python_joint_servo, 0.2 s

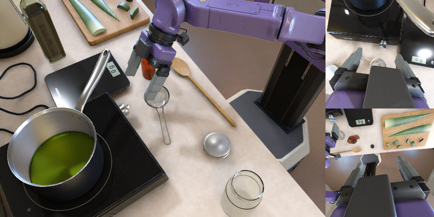R joints 149 4 -7 31 106 164 98, 522 -312 357, 0 0 -100, 0 -100 0, 94. L joints 121 -4 67 58 -58 -86 79, 655 -44 119, 57 7 -82, -6 -99 -13, 94. Torso joints 644. Camera 872 395 733, -30 -46 -83, -82 57 -3
right.servo_j([2.603, 0.075, -0.119, 0.536, 1.845, 2.858, 1.706])
right.gripper.move(0.094)
left.servo_j([2.106, -0.065, 1.165, 1.011, -1.014, -1.494, 1.386])
left.gripper.move(0.094)
torso.move(0.644)

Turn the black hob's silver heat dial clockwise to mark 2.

finish()
